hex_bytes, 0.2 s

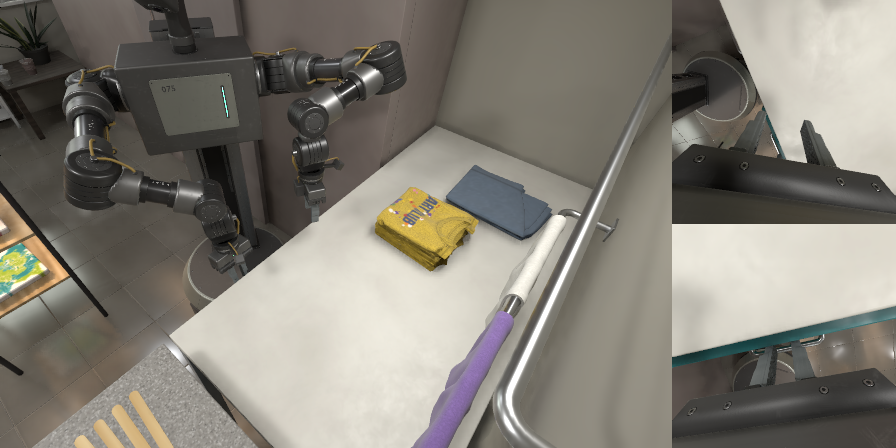R -245 870 615, 15 98 -13, -65 0 -76, 21. L -41 707 735, 0 100 0, 33 0 -94, 49. Base. Camera 1649, 3 72 70, 100 -4 0

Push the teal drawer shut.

83380380D800800800CF78008008008008008008CF800800800
